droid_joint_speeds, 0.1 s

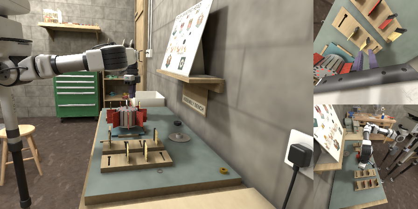R joints 13 98 -88 96 -82 91 -67, 673 308 161, 1 0 -100, 49 87 0, 17. Torso joints 616. Base. Camera 632 -762 377, 17 96 -24, 99 -16 3

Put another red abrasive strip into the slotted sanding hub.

[-0.56, 0.04, -0.18, -0.51, 0.05, -0.05, 1.88, 0.85, 0.000, 0.000, 0.000, 0.00]
